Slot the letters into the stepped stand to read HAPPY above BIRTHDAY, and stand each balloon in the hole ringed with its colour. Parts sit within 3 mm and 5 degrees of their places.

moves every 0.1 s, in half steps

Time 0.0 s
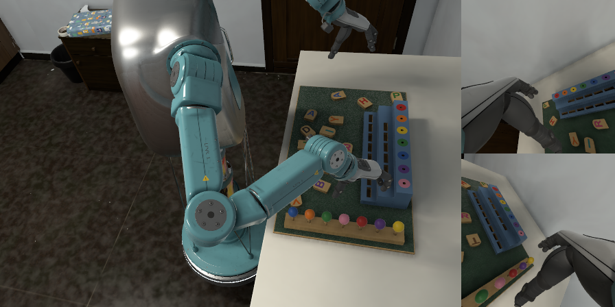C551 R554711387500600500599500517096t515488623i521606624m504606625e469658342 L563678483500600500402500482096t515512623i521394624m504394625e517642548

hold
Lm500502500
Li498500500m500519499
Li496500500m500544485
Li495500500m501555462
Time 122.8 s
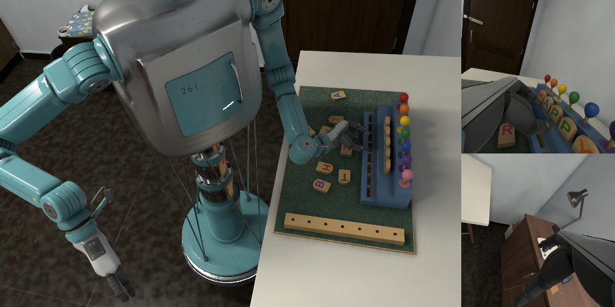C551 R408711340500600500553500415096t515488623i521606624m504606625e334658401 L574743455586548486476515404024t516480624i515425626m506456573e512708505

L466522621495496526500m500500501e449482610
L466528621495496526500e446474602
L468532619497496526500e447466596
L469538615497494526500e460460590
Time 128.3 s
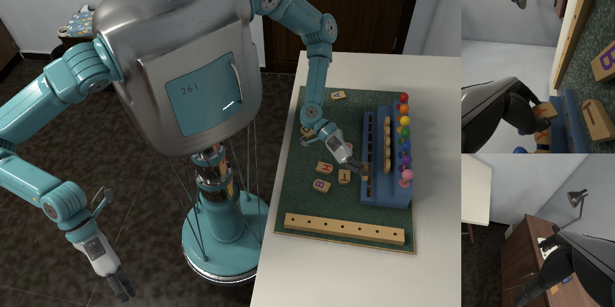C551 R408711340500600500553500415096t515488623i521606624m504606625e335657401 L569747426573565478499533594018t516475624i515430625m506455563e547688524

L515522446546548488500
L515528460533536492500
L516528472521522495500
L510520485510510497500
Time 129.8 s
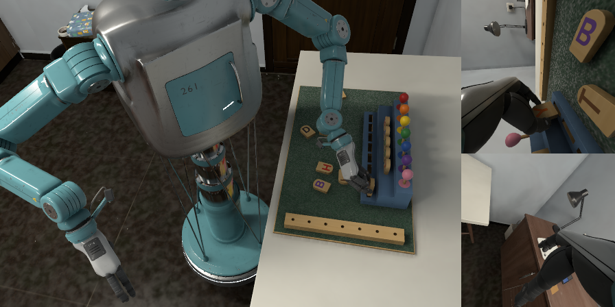C551 R408711340500600500553500415096t515488623i521606624m504606625e334658401 L572753418571566475523511597019t516476624i515429625m506455565e554685514

L500508500
L500508500
L500504502502502500500
L500504502506500499500
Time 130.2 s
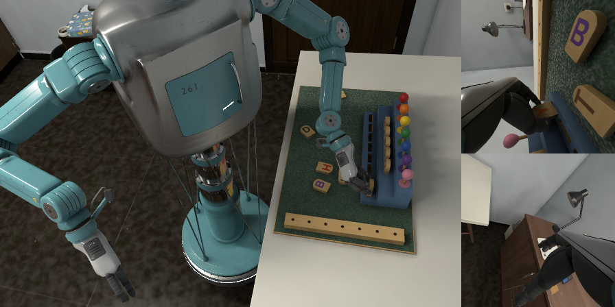C551 R408711340500600500553500415096t515488623i521606624m504606625e334658401 L572754419572566476524509597019t516476624i515429625m506455565e554685514

L500506498510500497500
L499510494512500498500
L499510494512500498500
L499508494510500497500
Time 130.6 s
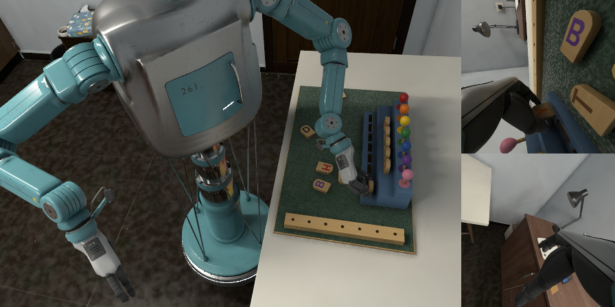C551 R408711340500600500553500415096t515488623i521606624m504606625e334658401 L572756418573566481524501597019t516476624i515429625m506455565e555685511

L498506498
hold
L500500500
hold
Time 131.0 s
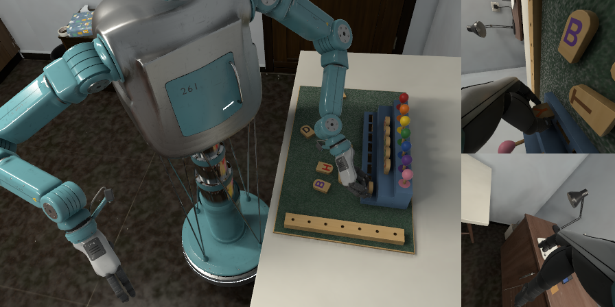C551 R408711340500600500553500415096t515488623i521606624m504606625e335658401 L572757418573566483524499597019t516476624i515429625m506455565e555685510

Lt500496499i501505499
L500500500t500498500i500502500
L500502500t500501500i500499500
hold
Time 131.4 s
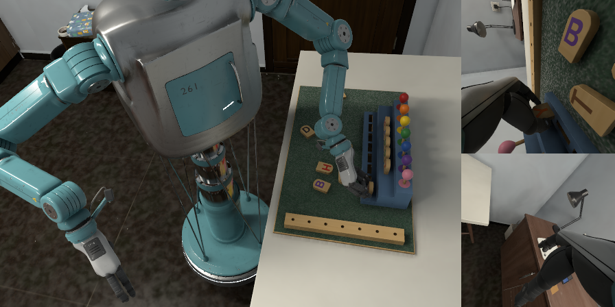C551 R408711340500600500553500415096t515488623i521606624m504606625e334658401 L572757418573566483524499597020t516477624i515428625m506455565e555685510

Lt500501500i500498500
L494486503i500499500
L485468506
L478452529499494504500
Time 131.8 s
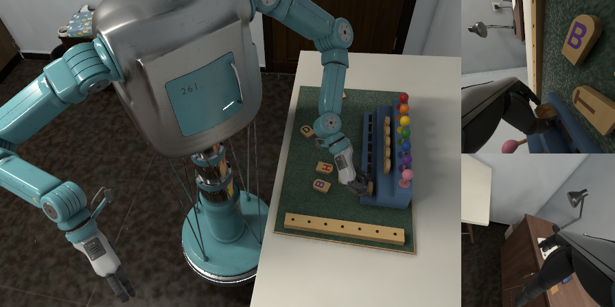C551 R408711340500600500553500415096t515488623i521606624m504606625e334658401 L571754418573566483524499597022t516478624i515427625m506455565e556684511

L478444560499486506500t500502500i500501500m500501502
L482452588499480508500i500500501m500501505
L488466607499480508500t500502500m500500506
L493478618499480508500i500499500m500500506
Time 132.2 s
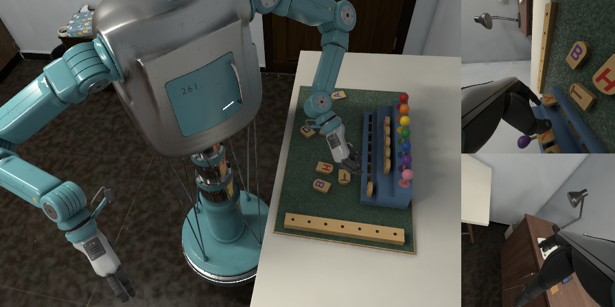C551 R408711340500600500553500415096t515488623i521606624m504606625e334658401 L566745435571570491512501599023t515479624i515427626m506456570e559675523

L496486621499480508500m500500502
L499492619501482508500m500500502
L501496619501482508500m500500502
L500500621499482508500
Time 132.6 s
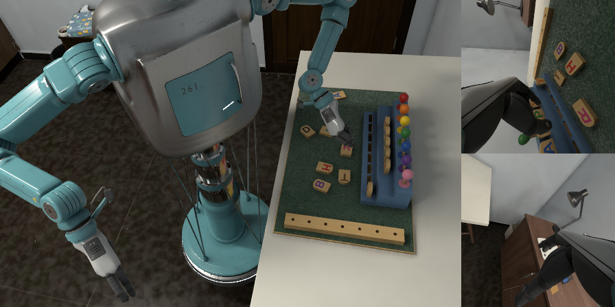C551 R408711340500600500553500415096t515488623i521606624m504606625e334658401 L565742460567574500499501600023t515480624i515426625m506456573e561660534

L500504621499482508500
L502506621501484508500
L503510619501484508500
L505512620499482506500
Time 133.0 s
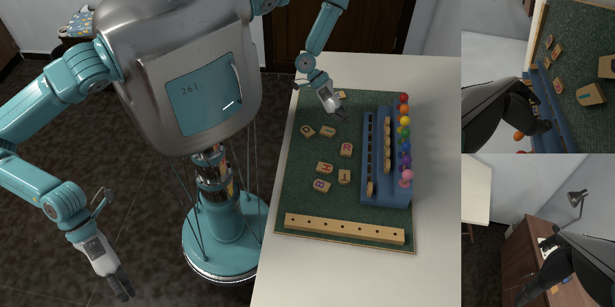C551 R408711340500600500553500415096t515488623i521606624m504606625e334658401 L565744485562578507488501599024t515480624i515426625m506456574e564647537

L505516620499482506500
L505520620499482508500
L505524618501482508500
L506532612501480508500
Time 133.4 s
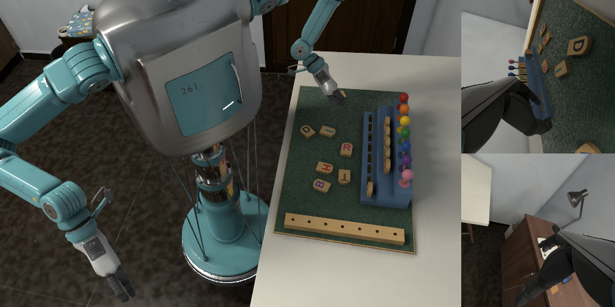C551 R408711340500600500553500415096t515488623i521606624m504606625e334658401 L565748510557581513475501597024t515480624i515426625m506456574e563643538

L505540603499480508500
L502544579499486506500
L501542551501492504500
L501530524502496502500
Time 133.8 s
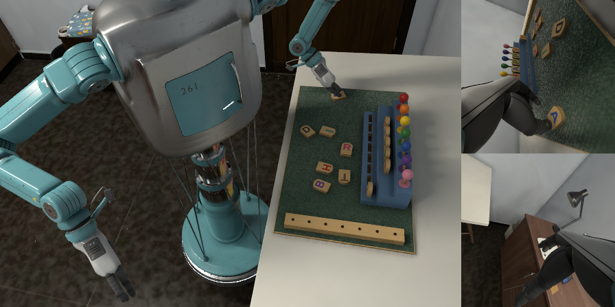C551 R408711340500600500553500415096t515488623i521606624m504606625e334658401 L566756527552584518466501594024t515480624i515426625m506456574e560649541

hold
hold
hold
hold
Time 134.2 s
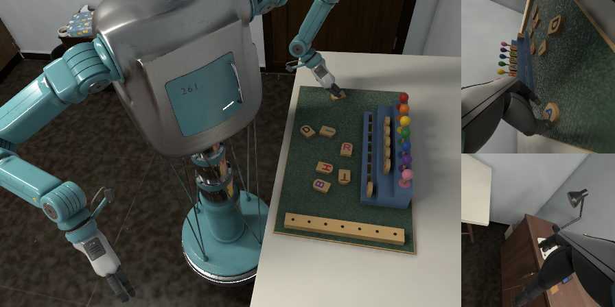C551 R408711340500600500553500415096t515488623i521606624m504606625e334658401 L566758528551584519465500594024t515480624i515426625m506456574e560650542

L500512498500496500500t500503500i500498500
L500526498500494500500
L500530498
L500526498
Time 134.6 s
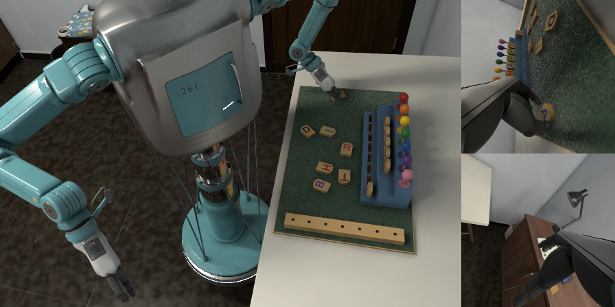C551 R408711340500600500553500415096t515488623i521606624m504606625e334658401 L566762528551584520463500593027t515482624i515424625m506456574e558653542

hold
L500506500
hold
L500500500
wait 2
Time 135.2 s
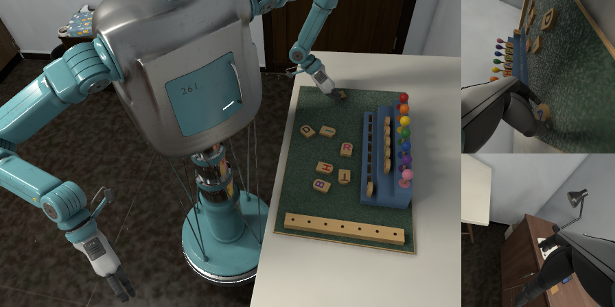C551 R408711340500600500553500415096t515488623i521606624m504606625e334658401 L566764528551584520463500593027t515482624i515424625m506456574e557655543

hold
L500502500t500494500i500505500
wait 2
Lt500495500i500505500
hold
Lt500498500i500502500
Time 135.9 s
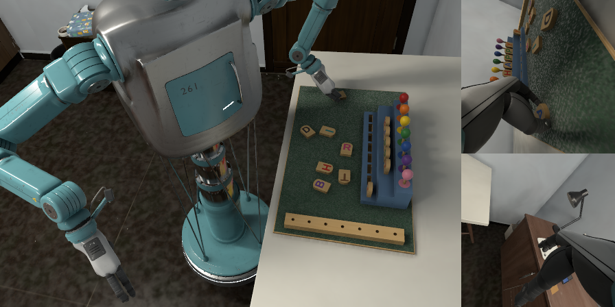C551 R408711340500600500553500415096t515488623i521606624m504606625e334658401 L566764528551584520463500593020t515478625i515429626m506456574e557655543

Lt501493499i501506499m500500498
L500498500t501493498m500500497
L500482500498500500500t501495499i501505499m500500497
L500464498494496501500t501493499i501507499m500500497
L502452486478484501500m500500497
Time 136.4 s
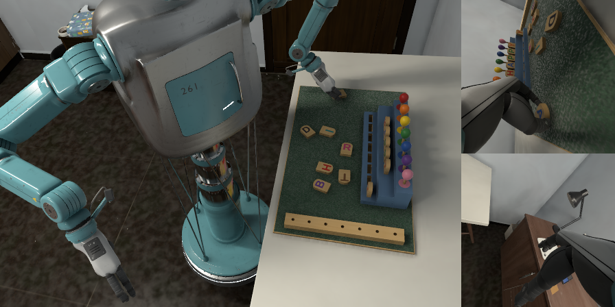C551 R408711340500600500553500415096t515488623i521606624m504606625e335658401 L566760528550584519462502592019t515477624i516429626m506456571e558652542

L502452472458470500500m500500497
L502456456445462501500m500500497
L501462444441458502500t500491498i500509498m500500497
L503468434439456502500t501490498i501510498m500500497
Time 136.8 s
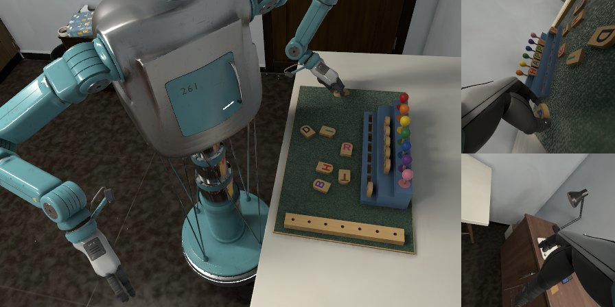C551 R408711340500600500553500415096t515488623i521606624m504606625e334658401 L566751519547588501440530574018t515476625i515430626m507456567e559651542

L504474426439456502500t501489497i501512497m500500497
L502478422441456504500t501488497i502513497
L502480420441456504500t501486497i502514497m500499498
L501484415441456506500
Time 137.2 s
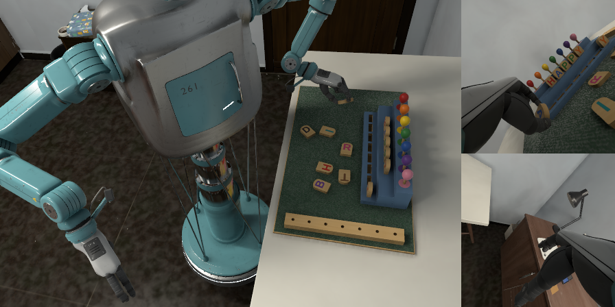C551 R408711340500600500553500415096t515488623i521606624m504606625e334658401 L567747504548586482423551539018t515476624i515430625m507456564e555658543

L501486413441456506500
L502490409443456507500
L502492409444456509500
L502494407444454511500
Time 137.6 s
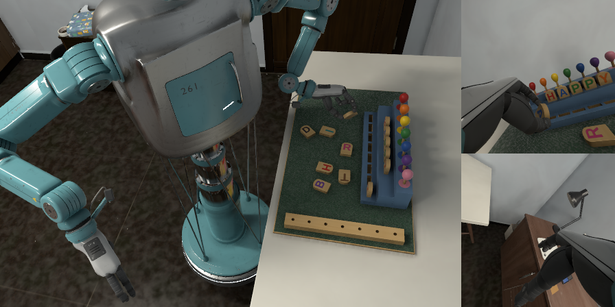C551 R408711340500600500553500415096t515488623i521606624m504606625e335658401 L568744483554575462416552484018t515476624i516430626m507455563e548672541

L502496405444454511500e457584458
L503498404444454511500
L505500402446454511500t501489497i501512497e433590439
L505504402448452513500t500493498i500508498e414590432
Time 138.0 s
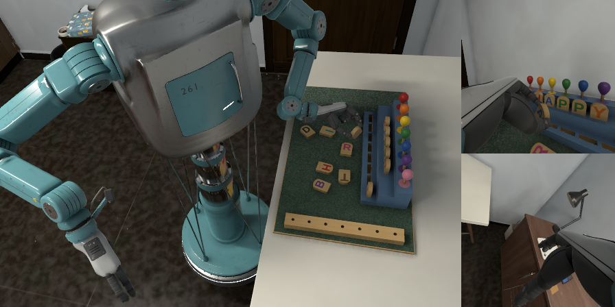C551 R408711340500600500553500415096t515488623i521606624m504606625e334658401 L569743463563562454426531440018t515476624i516430626m507455563e537690531

L505506404448450515500t500493499i500507499e408584415
L505508404447450517500t501491498i501508498e408574399
L508512406449450518500t501490498i501509498e424556385
L509520412453452520500t501489498i501511498e447534380
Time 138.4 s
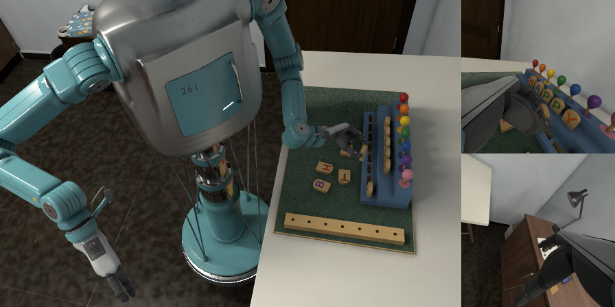C551 R408711340500600500553500415096t515488623i521606624m504606625e334658401 L571744443574553458453496412019t515476624i515430625m507455563e520706510

L510524421457456519500t501487497i501512497e477514386
L512528441470466516500t501486497i502514497e493504412
L513528463483480510500e500500441
L510520483493492505500
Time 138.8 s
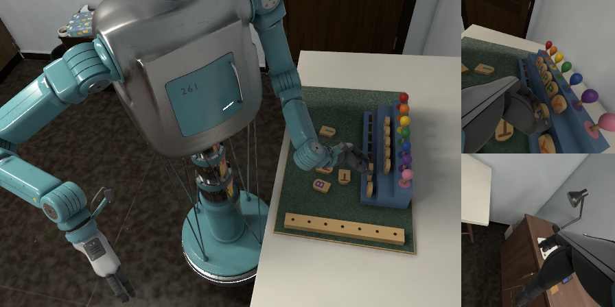C551 R408711340500600500553500415096t515488623i521606624m504606625e335658401 L574750431578552465477471407018t515476624i515430625m507455563e517708491

Lt501488497i502511497
Lt501492499i501507499
Lt501494499i501506499
Lm500500501
